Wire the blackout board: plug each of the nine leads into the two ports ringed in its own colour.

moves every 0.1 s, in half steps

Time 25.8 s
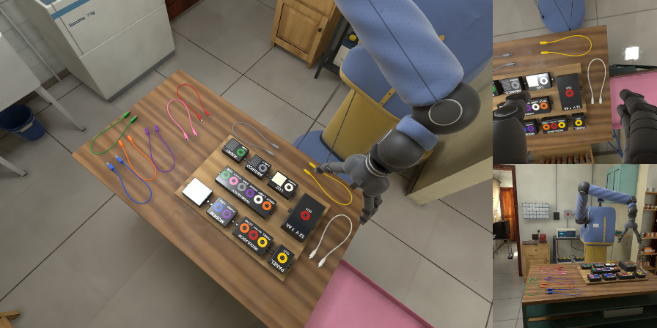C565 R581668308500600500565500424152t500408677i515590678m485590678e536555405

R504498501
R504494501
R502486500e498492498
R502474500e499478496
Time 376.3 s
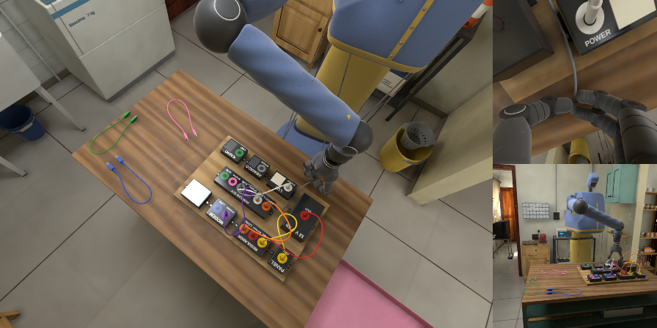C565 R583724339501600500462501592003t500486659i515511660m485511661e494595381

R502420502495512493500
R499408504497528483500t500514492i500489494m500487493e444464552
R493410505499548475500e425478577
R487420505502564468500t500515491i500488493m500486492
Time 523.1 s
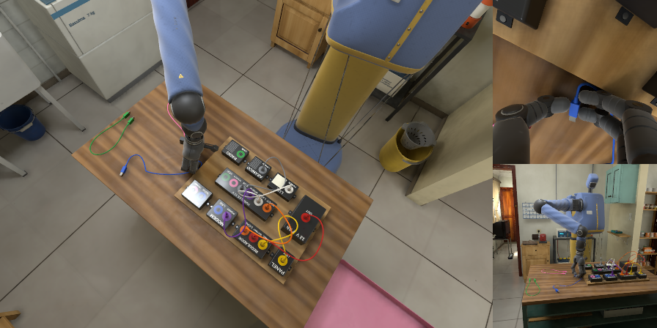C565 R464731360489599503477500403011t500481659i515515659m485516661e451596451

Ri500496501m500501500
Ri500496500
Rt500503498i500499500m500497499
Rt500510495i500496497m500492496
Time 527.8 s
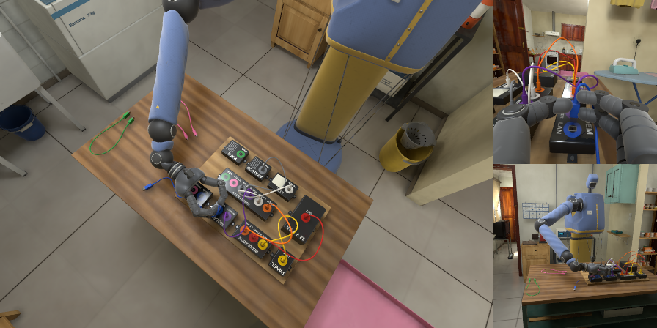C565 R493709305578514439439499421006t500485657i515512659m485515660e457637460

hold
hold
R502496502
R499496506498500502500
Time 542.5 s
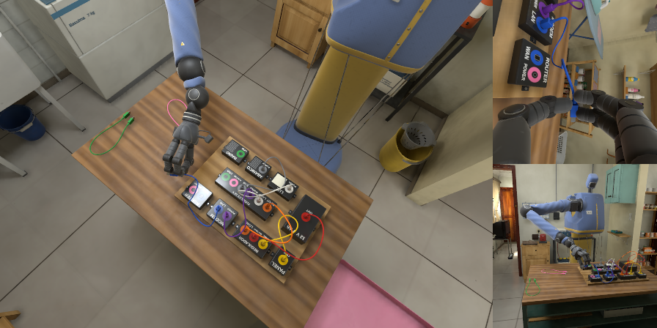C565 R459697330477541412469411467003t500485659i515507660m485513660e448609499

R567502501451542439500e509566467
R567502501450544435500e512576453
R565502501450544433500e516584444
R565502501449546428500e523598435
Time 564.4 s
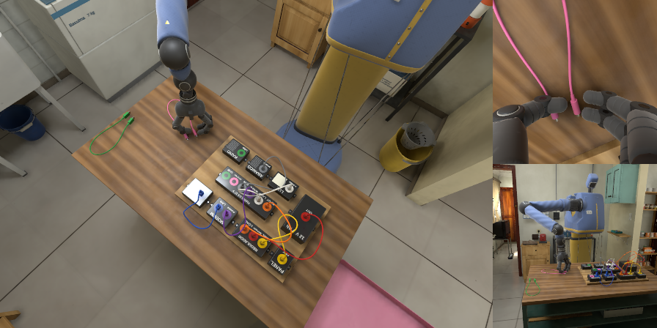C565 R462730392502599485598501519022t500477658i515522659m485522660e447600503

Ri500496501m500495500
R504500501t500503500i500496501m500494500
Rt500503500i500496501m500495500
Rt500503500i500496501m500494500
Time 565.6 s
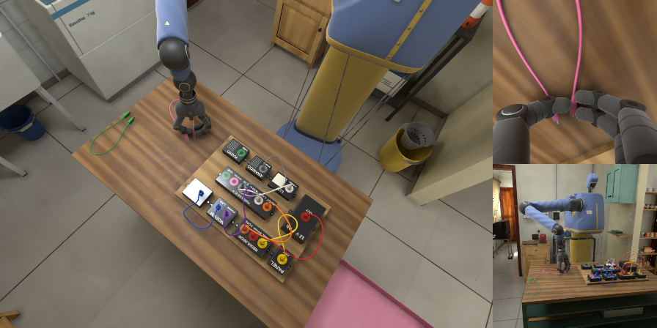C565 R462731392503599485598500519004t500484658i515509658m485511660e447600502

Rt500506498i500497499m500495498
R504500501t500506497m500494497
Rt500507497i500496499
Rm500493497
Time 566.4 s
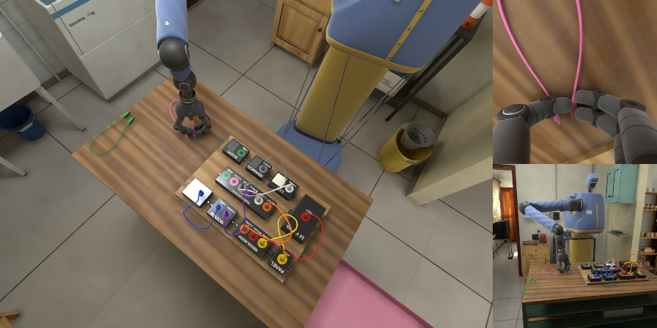C565 R462731392503599485598500519003t500484658i515509659m485511660e447600502

R504474501
R500438500494504499500t500511494i500493496m500490495
R496398499480508496500i500492496
R492368498469520490500t500512494m500489494
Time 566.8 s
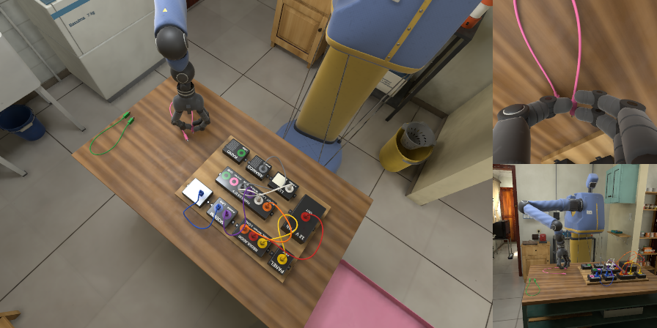C565 R461719392503598479599500516003t500485658i515508659m485511661e449597511

R486354497461536480500t500512493i500491496
R472348488456550466500t500513493m500488494
R451346478452560455500t500513492i500490495m500487493
R427344467451564449500t500514492
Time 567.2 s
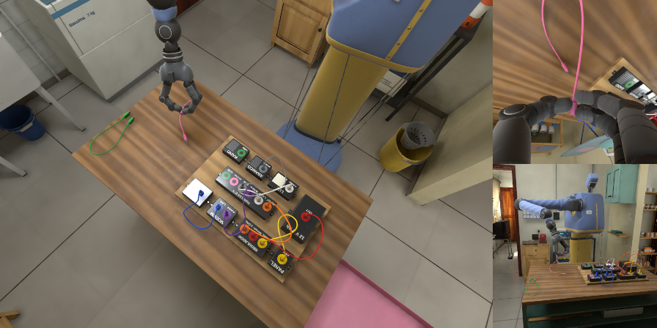C565 R457692389509588453598484490002t500485659i515508660m485511661e456591538

R403342456452560445500t500515491i500489494m500486492
R382340447452554443500e521504545
R367348440454546446500e507510514
R354360436456542444500t500516490i500488493m500485492
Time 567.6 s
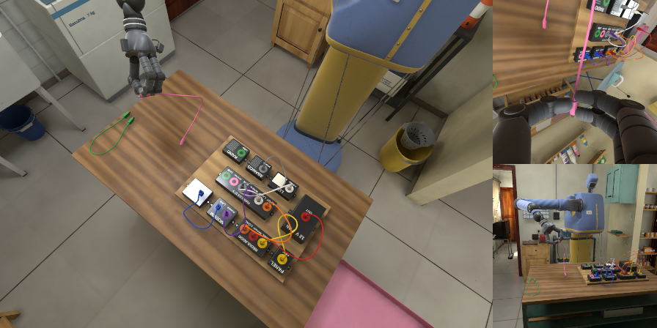C565 R436659378513563424573442464002t500485659i515508660m485511661e460591548

R350392435463536441500
R352432435469530443500t500517489i500487493m500484491
R352466435474526446500
R359490439481524455500t500518488i500486492m500483490
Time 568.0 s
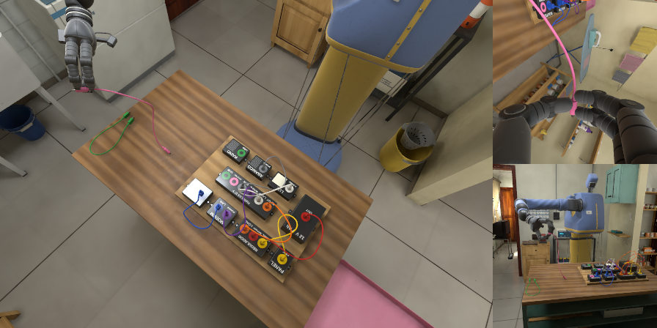C565 R403639364513538408533411468002t500485659i515508660m485511661e455591535

R373508443488522467500
R400524449494518478500t500519487i500486491e474510405
R440544453500512488500e481508414
R490560457505506487500t500520487i500485491m500482489
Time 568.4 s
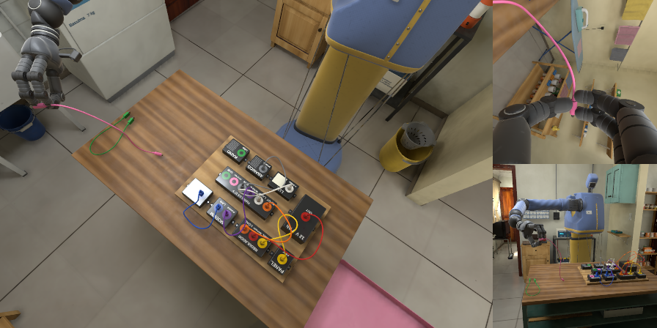C565 R378642353509529405508404472002t500485659i515508660m485511661e449593516

R543574462510500473500
R585580462513494458500t500519487
R616582460516488442500t500516490i500488493m500485492
R633582460519484435500t500517489i500487492m500484491
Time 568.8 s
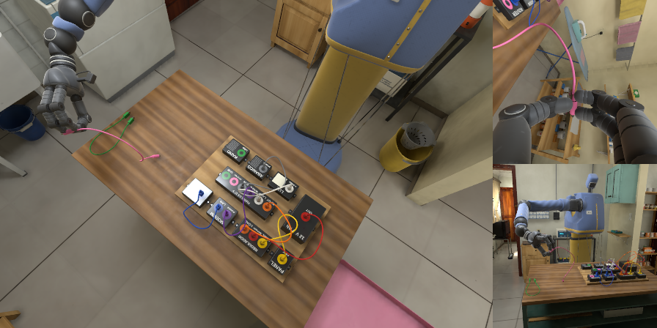C565 R393661343523533408481409463002t500485659i515508660m485511662e448597507

R641582461524482431500t500519488i500486492m500483490
R648582465527482430500t500520486i500484490m500481488e498544432
R655586468531480429500e502552429
R655586472534480431500e503564423
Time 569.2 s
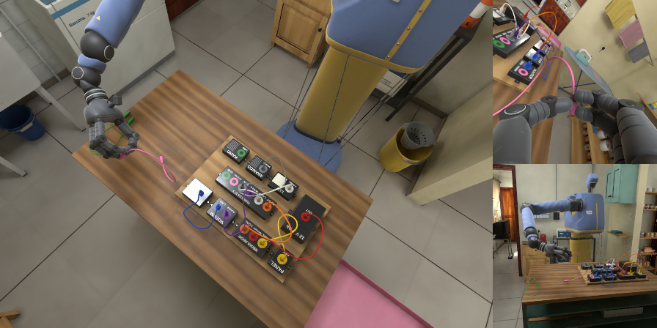C565 R424679336550531419447438443002t500485660i515508660m485511662e447605495

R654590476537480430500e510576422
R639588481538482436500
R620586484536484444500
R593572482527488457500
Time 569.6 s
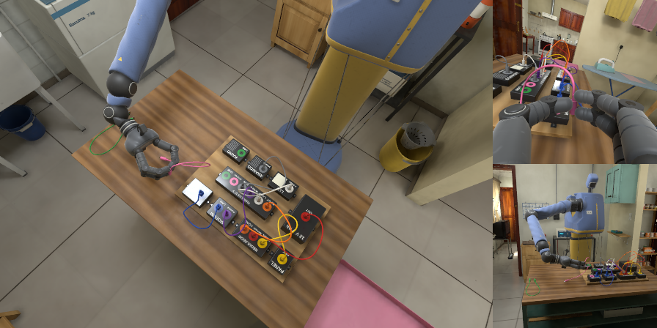C565 R453698331572522434436484425002t500485660i515508660m485511662e450620482

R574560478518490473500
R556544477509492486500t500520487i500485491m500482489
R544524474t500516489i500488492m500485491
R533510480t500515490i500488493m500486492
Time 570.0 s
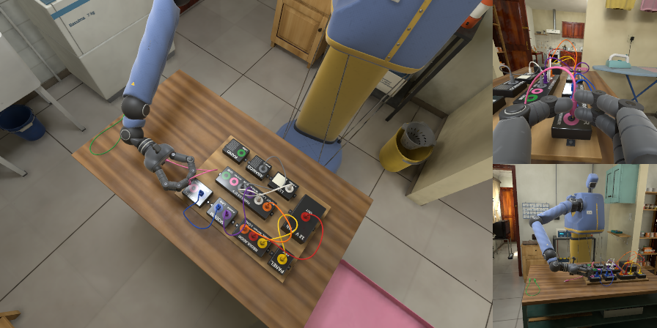C565 R465708327578516440439500421001t500485660i515508661m485510661e453631472

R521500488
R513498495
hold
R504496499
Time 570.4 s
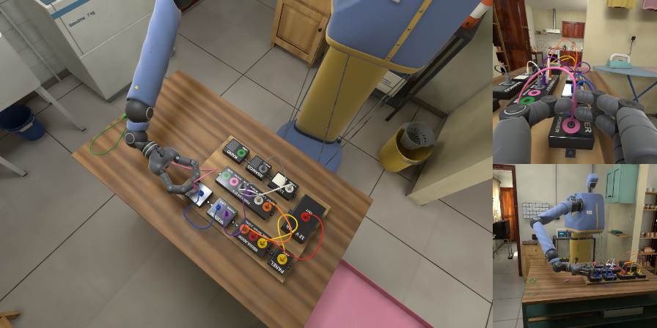C565 R469709325578517440439500421002t500485660i515508661m485510661e453631471

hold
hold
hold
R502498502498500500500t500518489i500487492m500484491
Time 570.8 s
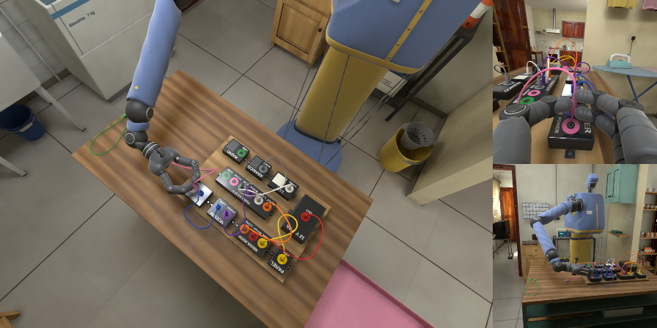C565 R469709324578517440439500421002t500485660i515508661m485510661e453631471

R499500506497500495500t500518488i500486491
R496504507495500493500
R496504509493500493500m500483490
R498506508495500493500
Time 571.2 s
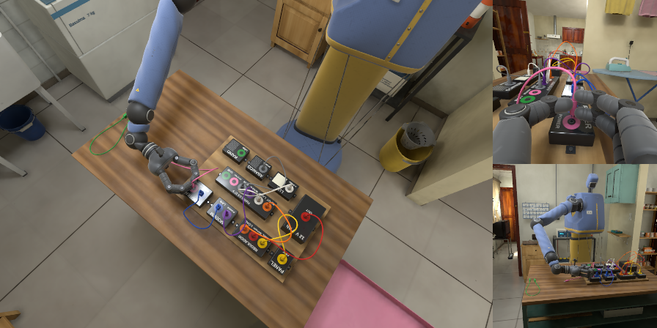C565 R468711326579511440439500420001t500485660i515508661m485510662e454635471

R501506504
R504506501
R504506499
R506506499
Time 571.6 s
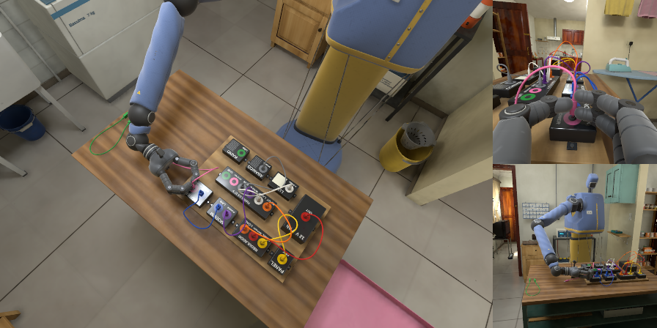C565 R468713326579510440439500420001t500485660i515508661m485510662e455638471

R507506497
R506506499
R502496500t500520487i500485490m500482489
Rt500521485i500483489m500481488
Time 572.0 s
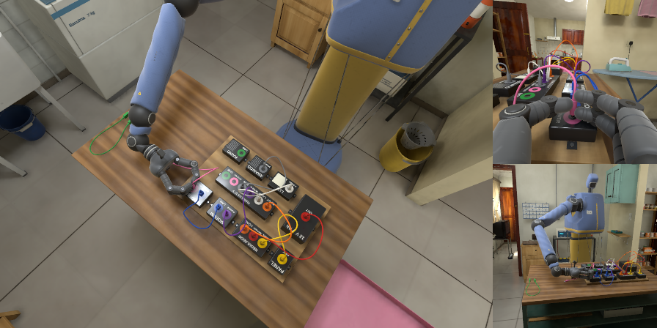C565 R468713325579510440439500420001t500485660i515508661m485510662e456639470

hold
R504496503
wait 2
Rt500521486i500484489
R504498501t500518488i500486491m500483490
R504500501
R504504501t500520487i500485490m500482489
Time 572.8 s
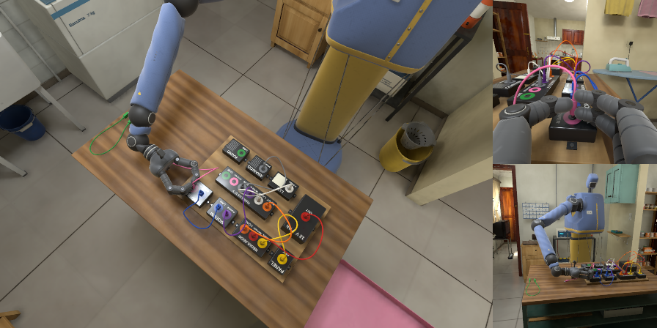C565 R468713326579510440439500420001t500485660i515508661m485510662e456639470

R504508503t500522485i500483489m500480488
R504512503t500524483i500481487m500478486
R504514501
R502516500
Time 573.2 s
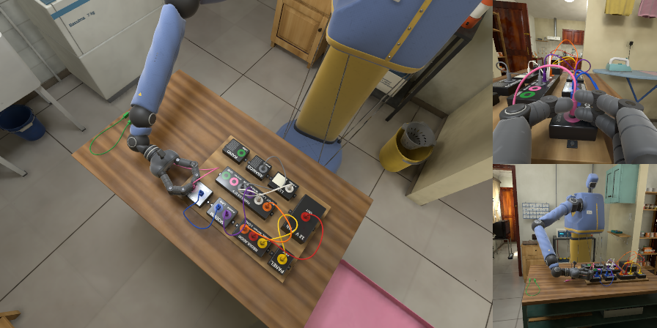C565 R468715326579510440439500420001t500486660i515508661m485511662e456639469

R502518500
R502520502
R502524502
R502526502
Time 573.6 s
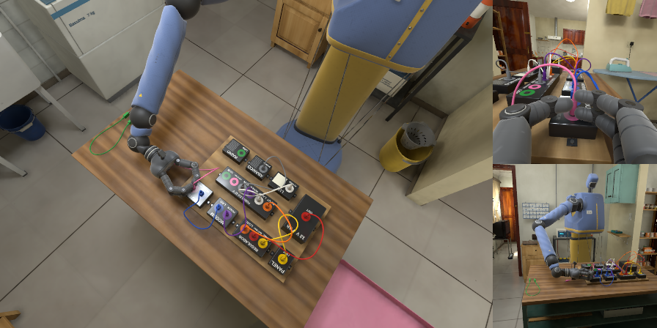C565 R469715325579510440440498420001t500485660i515508661m485510662e457640468

hold
R500500500500500500500
R500500502502500498500
hold
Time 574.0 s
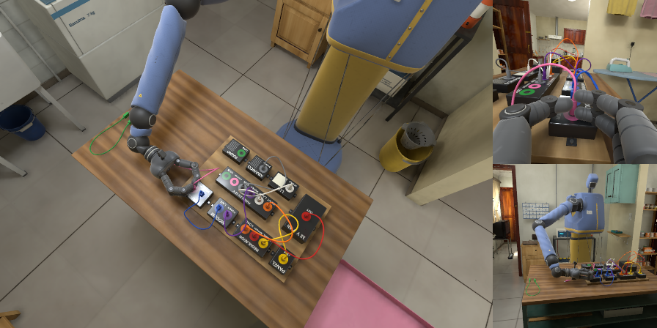C565 R469715325580510440440498420001t500485660i515508661m485510662e456640468

hold
R501500504
hold
R504496503500500500500
hold
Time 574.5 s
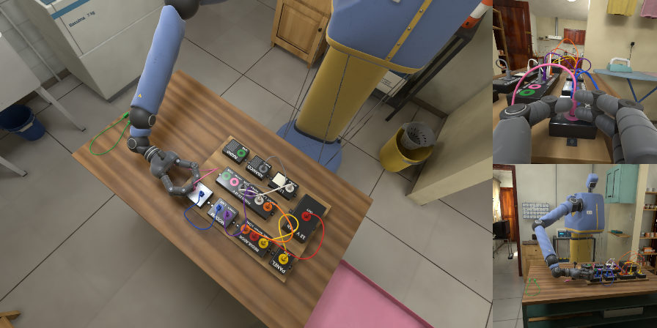C565 R469715325580510440440498420001t500485660i515508661m485510662e456639469

hold
hold
hold
Rt500522484i500483488m500481487
R499500504503502496500t500510492i500495494m500493493
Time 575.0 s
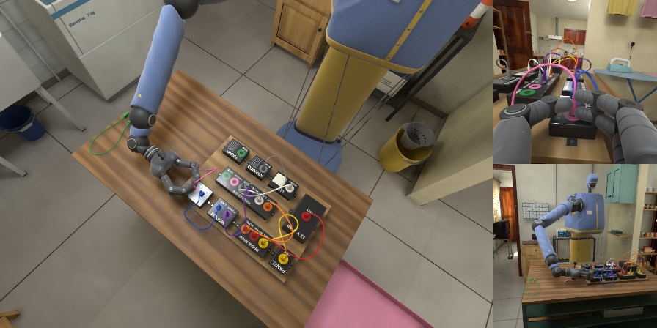C565 R469715325580510440440498420001t500485660i515508661m485510662e456639469

R499500504505502497500t500496497i500509498m500507497
Rt500491499i500514499m500512498
R497500504502502498500t500489500i500515500m500513499
R500502502t500492501i500510501m500512501
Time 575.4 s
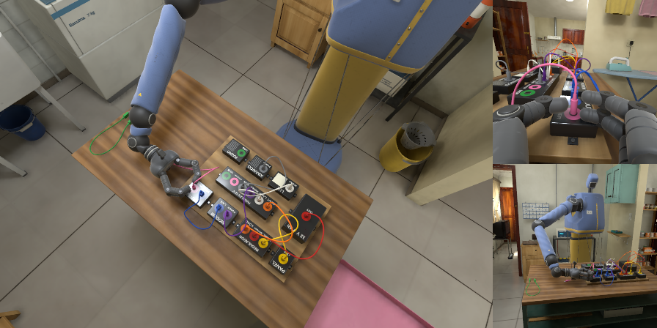C565 R468715326579510440439500420021t500477658i515521660m485520659e456639469

Rt500497501i500503501m500509501
hold
Rt500501500i500499500
hold
R502500502
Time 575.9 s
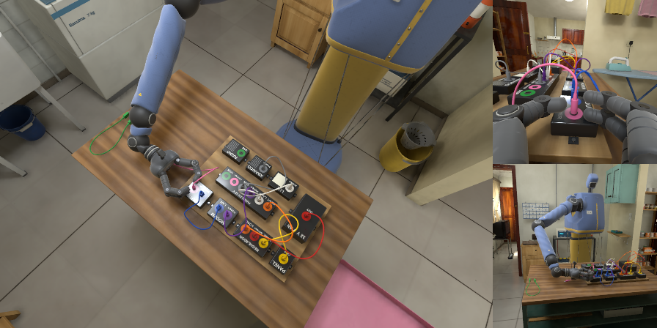C565 R468715326579510440439500421025t500476659i515523660m485525659e456640470

R499500504m500502502
R492500509m500501502
R480500518
R468494528m500499500
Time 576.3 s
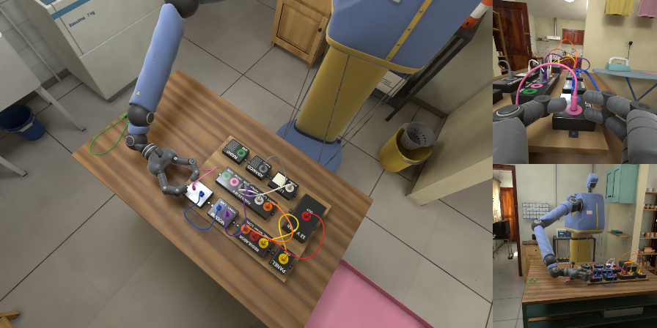C565 R465715328579510440439500421026t500476658i515522660m485527661e456639470

R463480533m500498500
R467450530503502507500m500497499
R478416520505502515500m500497499
R483398515510504522500
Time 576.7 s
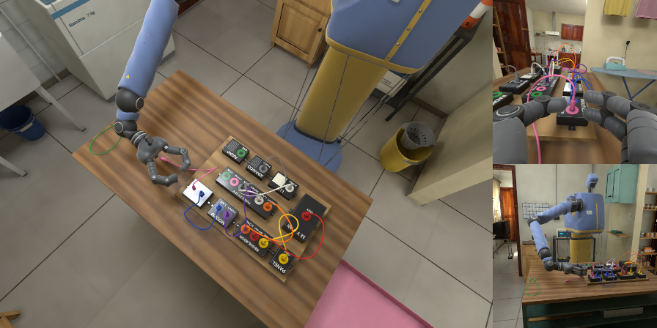C565 R458703333577517439438498422024t500476658i515522660m485524660e452630478

R485406515514506529500
R472430527521510537500e479410545
R457460542527510540500e489424543
R446484554530510543500
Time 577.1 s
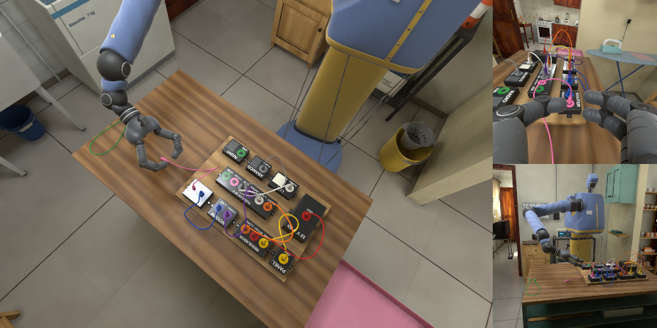C565 R450692340564545438433493426024t500476658i515522660m485523660e448611489

R441492557530510543500
R439494561532508545500
R439496561533504548500
R439496559537500550500
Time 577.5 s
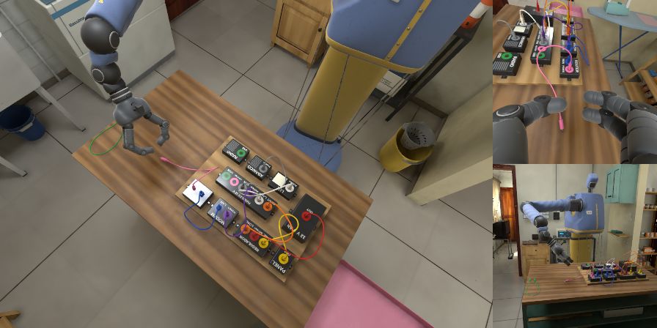C565 R436693353541575448433487427024t500476658i515522660m485523660e447599496

R442496555539498551500
R450502547543490552500e497462442
R464518536550482553500
R478536518556474554500e502464362
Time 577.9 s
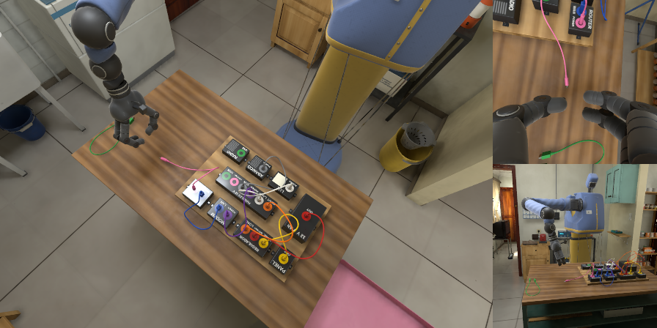C565 R425696363512597477444488418024t500476658i515522660m485523660e446591488

R493558507557472548500
R500558500548478536500e516484352
R504544499529488520500e515484399
R504522503513494509500e509486445
